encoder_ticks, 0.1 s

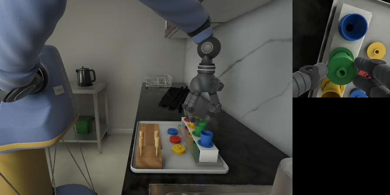R joints 132 37 -131 98 -72 30 -44, 792 -310 987, 0 0 -100, -99 -13 0, 39, tips 0 -33 176, 15 29 178, -15 29 178. Torso joints 530. Base. Camera 525 -839 1219, 9 96 -26, 100 -9 1
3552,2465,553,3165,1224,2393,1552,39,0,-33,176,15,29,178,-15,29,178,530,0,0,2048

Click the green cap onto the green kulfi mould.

3546,2467,553,3168,1229,2385,1556,25,0,-21,173,15,21,175,-15,20,176,530,0,0,2048
